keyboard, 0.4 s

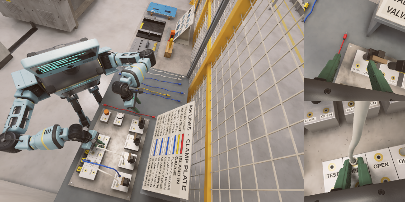R -214 991 239, 56 81 -14, -22 -2 -98, 15. L 5 831 454, 49 87 -4, -9 0 -100, 57. Base. Camera 1062, 10 85 52, 99 -11 0

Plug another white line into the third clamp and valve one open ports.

R> a1 w1 j1 z12
